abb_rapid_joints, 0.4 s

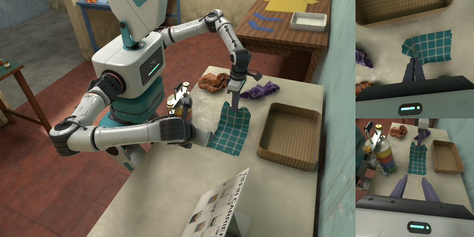R joints 123 69 -113 92 -39 76 -65, 467 -256 229, 8 70 -71, 99 -11 0, 50. L joints 111 16 -110 79 112 -81 53, 513 67 112, 1 -1 -100, -8 -100 1, 4. Torso joints 285. Base. Camera 661 -837 855, -33 67 -66, 92 39 -6
T_ROB_R: MoveAbsJ [122.7,69.3,-113.3,92.0,-38.7,76.2,-65.0], vmax, fine, tool0;
T_ROB_R: g_MoveTo 50.2;
T_ROB_L: MoveAbsJ [110.7,16.2,-109.8,78.9,112.3,-80.6,53.1], vmax, fine, tool0;
T_ROB_L: g_MoveTo 3.9;
Set_torso [284.8];
Set_base [0.0,0.0,0.0];

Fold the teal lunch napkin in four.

T_ROB_L: MoveAbsJ [111.1,12.5,-108.1,75.8,113.3,-82.7,53.6], vmax, fine, tool0;
T_ROB_L: g_MoveTo 5.5;
